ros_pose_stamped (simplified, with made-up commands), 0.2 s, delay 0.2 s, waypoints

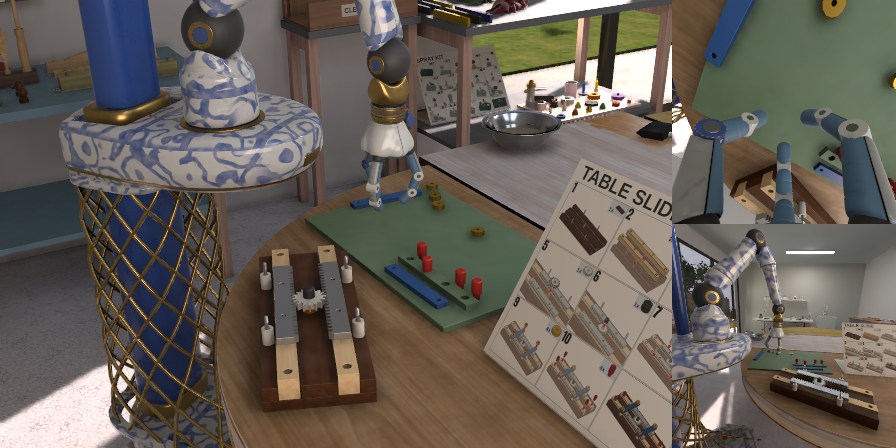R 379 30 841, -5 3 -100, 86 -51 -6, 45, tips 0 -30 146, 26 15 146, -26 15 147. Base. Camera 937 -1207 1426, -43 80 -42, 89 45 -4
pose: {position: {x: 0.3794, y: 0.0300, z: 0.8409}, orientation: {x: -0.870, y: -0.493, z: 0.017, w: 0.026}}
gripper: {position: 0.0446}
thumb: {thumb_x: 0.0000, thumb_y: -0.0302, thumb_z: 0.1461}
index: {index_x: 0.0262, index_y: 0.0151, index_z: 0.1464}
middle: {middle_x: -0.0264, middle_y: 0.0150, middle_z: 0.1466}
base: {forward: 0.0000, left: 0.0000, turn_left: 0.000}

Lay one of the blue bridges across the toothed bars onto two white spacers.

pose: {position: {x: 0.3429, y: 0.1237, z: 0.8309}, orientation: {x: -0.899, y: -0.437, z: 0.016, w: 0.033}}
gripper: {position: 0.0440}
thumb: {thumb_x: 0.0000, thumb_y: -0.0294, thumb_z: 0.1461}
index: {index_x: 0.0254, index_y: 0.0144, index_z: 0.1463}
middle: {middle_x: -0.0258, middle_y: 0.0148, middle_z: 0.1466}
base: {forward: 0.0001, left: 0.0003, turn_left: -0.001}
